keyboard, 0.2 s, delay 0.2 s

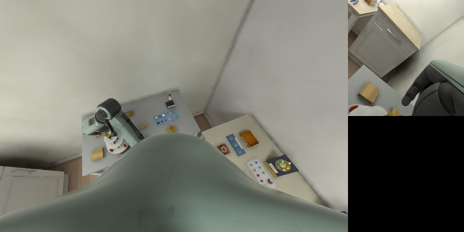R -410 619 244, -14 98 16, -95 -9 -29, 10, tips 19 36 148, 21 77 150, 8 53 89, -14 49 80. Base. Camera 1718, 0 87 49, 100 0 0

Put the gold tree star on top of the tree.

> d13 r8 s35 x1
